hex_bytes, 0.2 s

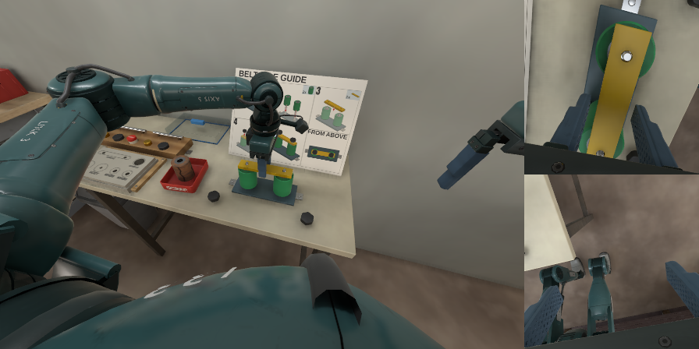R 351 214 177, 0 100 -1, 96 0 -27, 110. L 8 358 376, 1 100 1, -26 1 -96, 44. Base. Head 16 46. Camera 461, 0 72 69, 100 0 0

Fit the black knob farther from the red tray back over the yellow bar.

8008008008008008000008007FF781800800800991800800800800800
